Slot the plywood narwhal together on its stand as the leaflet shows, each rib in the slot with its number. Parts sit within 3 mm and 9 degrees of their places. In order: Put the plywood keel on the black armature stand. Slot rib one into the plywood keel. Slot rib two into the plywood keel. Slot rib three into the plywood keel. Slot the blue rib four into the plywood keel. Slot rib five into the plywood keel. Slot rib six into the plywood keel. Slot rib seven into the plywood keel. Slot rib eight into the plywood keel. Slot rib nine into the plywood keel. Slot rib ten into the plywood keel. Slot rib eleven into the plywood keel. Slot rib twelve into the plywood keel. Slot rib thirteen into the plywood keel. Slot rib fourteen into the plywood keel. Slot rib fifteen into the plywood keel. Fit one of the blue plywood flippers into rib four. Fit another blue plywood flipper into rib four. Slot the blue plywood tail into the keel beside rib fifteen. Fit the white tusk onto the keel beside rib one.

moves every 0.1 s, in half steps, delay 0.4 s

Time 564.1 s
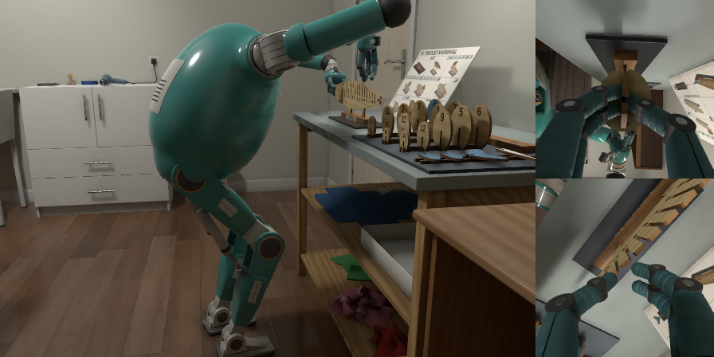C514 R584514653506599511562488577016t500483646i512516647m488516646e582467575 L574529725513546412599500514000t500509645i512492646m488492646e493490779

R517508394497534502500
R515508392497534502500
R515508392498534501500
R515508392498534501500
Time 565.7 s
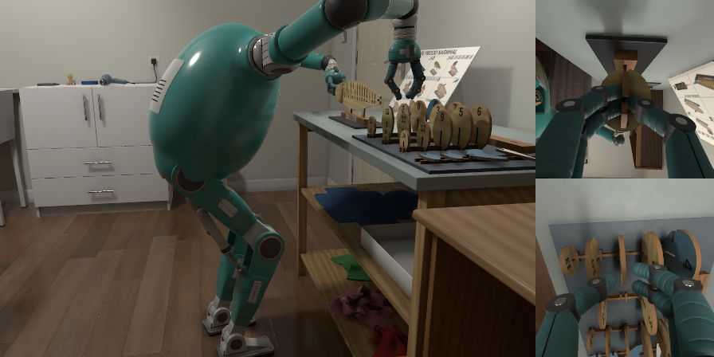C514 R595524581507600501599493515016t500483646i512516647m488516646e542471524 L574529725513546412599500514000t500509645i512492646m488492646e494490779

R501528502t500504498i500497499m500498499
R498522501t500504500i500497500m500497500
R500514500t500505500i500495500m500496500
R500508500498500501500
Rt500504500i500495500m500496500
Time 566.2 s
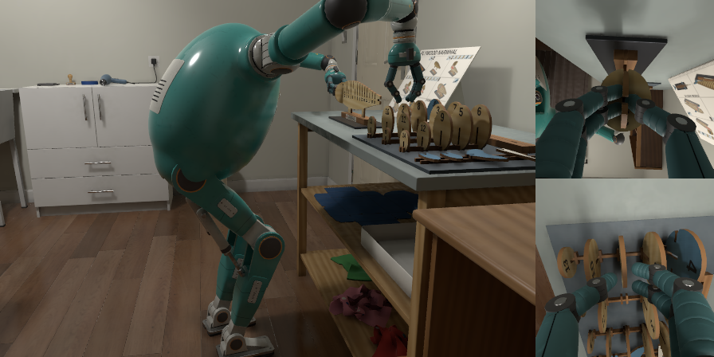C514 R595527581507600501599493514016t500483646i512516647m488516646e542471524 L574529725513546412599500514000t500509645i512492646m488492646e494490779

Rt500505500i500495500m500496500
R500500500t500505500i500495500m500496500
Rt500501500i500499500m500499500
R500498500t500509495i500493496m500493497
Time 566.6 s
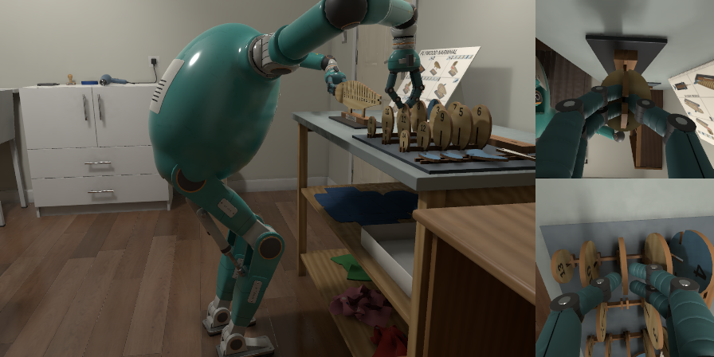C514 R595530581506600501599494514006t500488645i512511646m488512646e542472524 L574529725513546412599500514000t500509645i512492646m488492646e494490779

R500482500t500517490i500487493m500487493
R500460500500496500500t500521488i500483492m500484492
R500430503500486500500
R499404506500474500500t500520489m500484493
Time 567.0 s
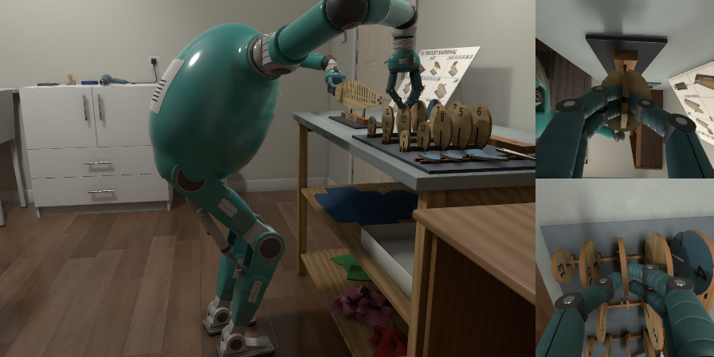C514 R595530581506600501599494514003t500490646i512509647m488510647e542472524 L574529725513546412599500514000t500509645i512492646m488492646e494490779

R497392510500468500500
R497392512500468500500i500484492
R495406534500466500500
R491426559500462500500e551484539
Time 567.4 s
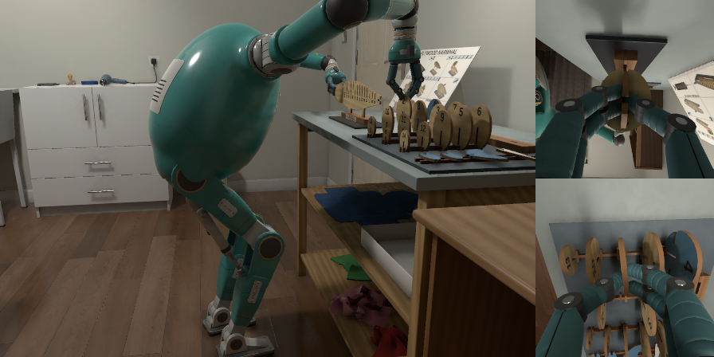C514 R595522581506600501598493519000t500492645i512508646m488509646e543471524 L574529725513546412599500514000t500509645i512492646m488492646e494490779

R488456585500464500500e558480549
R485478605500464500500
R483494612498466501500
R483498612500468500500
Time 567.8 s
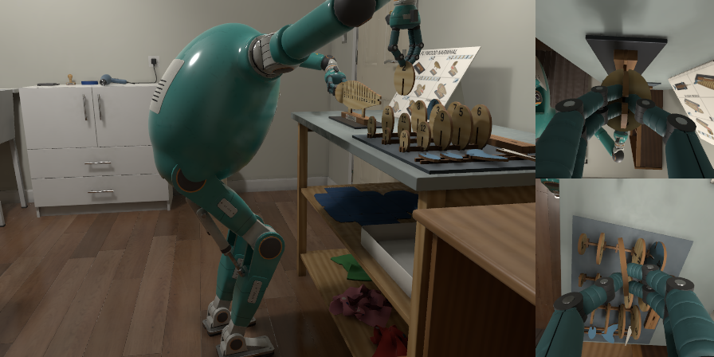C514 R594497587506600503589493545000t500492645i512508646m488509646e552469531 L574529725513546412599500514000t500509645i512492646m488492646e494490779

R483498612500468500500
R484496611500468500500e549482581
R484496611503468500500e542480585
R481496610503468500500e540486592
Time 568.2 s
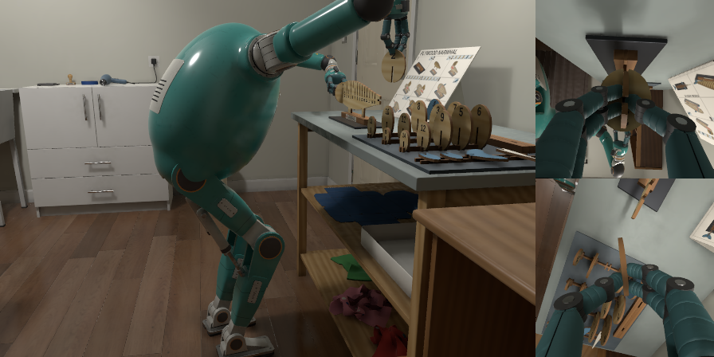C514 R591493606505600504576493565000t500492645i512508646m488509646e563466541 L574529725513546412599500514000t500509645i512492646m488492646e494490779

R481498610502468499500e534488594
R484498611500468500500
R484496611500468500500
R484496611502468499500
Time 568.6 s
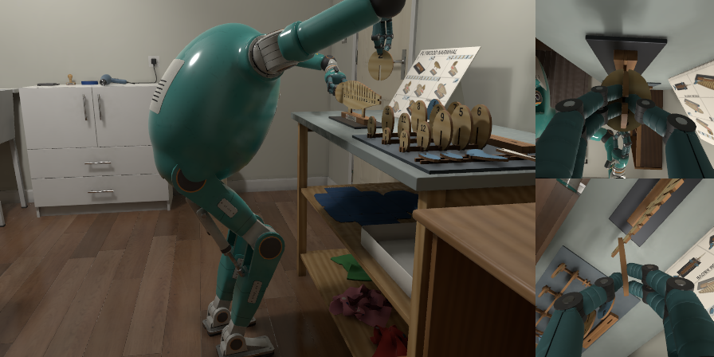C514 R587492633504600505556493583000t500492645i512508646m488509646e576462564 L574529725513546412599500514000t500509645i512492646m488492646e494490779

R483496609502468499500
R483498609502468499500e493482602
R483498612502468499500e480472601
R484496611502470499500e475482602
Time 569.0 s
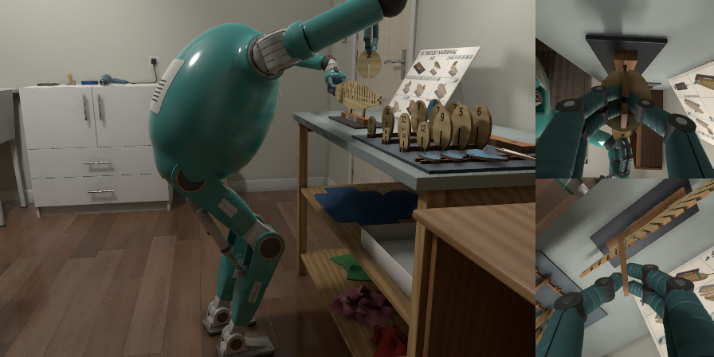C514 R584492658502600506534494594000t500492645i512508646m488509646e581460587 L574529725513546412599500514000t500509645i512492646m488492646e494490779

R483498609502470499500e472494607
R483500609502468499500e465500608
R485504602502472499500e460506601
R486510589502478499500e459510587
